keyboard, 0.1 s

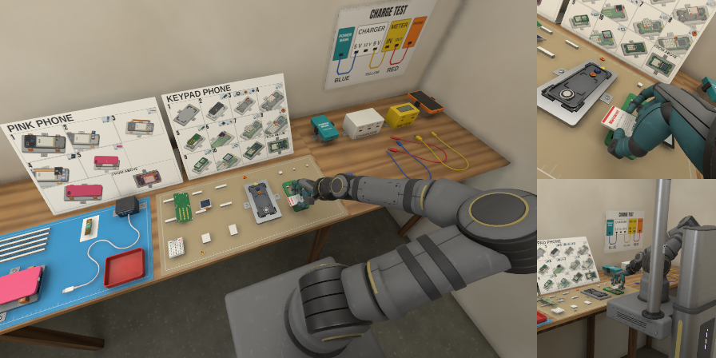R 90 654 434, -34 93 -12, -31 1 95, 18, tips 14 18 91, 14 59 92, 6 37 53. Base. Camera 692, 0 78 62, 100 0 0

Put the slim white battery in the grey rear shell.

> a6 w2 e5 x15 thumb 0 -1 0 index 0 1 1 middle 0 1 -1
